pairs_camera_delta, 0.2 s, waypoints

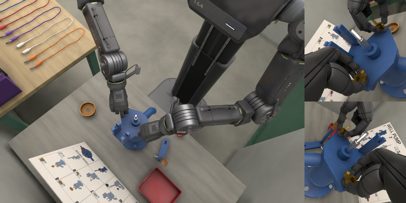R -110 30 777, -9 38 92, 16 92 -36, 13, tips 13 25 105, 20 50 106, 5 51 105, -8 34 55, -18 33 50. L -15 116 751, -9 38 92, 98 -13 15, 12, tips 13 -25 105, 20 -49 106, 6 -50 106, -8 -34 55, -18 -33 50. Base. Camera 962, 9 -38 -92

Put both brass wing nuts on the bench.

R: position x=+0 y=+0 z=+0 grip=-13 thumb thumb_x=+0 thumb_y=-1 thumb_z=+0 index index_x=+0 index_y=+0 index_z=+0 middle middle_x=+0 middle_y=-5 middle_z=+0 ring ring_x=+0 ring_y=-1 ring_z=+0 little little_x=+0 little_y=+0 little_z=+0 | L: position x=+0 y=+0 z=+0 grip=-12 thumb thumb_x=+1 thumb_y=-14 thumb_z=-5 index index_x=-1 index_y=+5 index_z=-3 middle middle_x=-1 middle_y=+5 middle_z=-4 ring ring_x=+0 ring_y=+0 ring_z=-3 little little_x=+0 little_y=+0 little_z=-2 | base forward=+0 left=+0 turn_left=+0.0
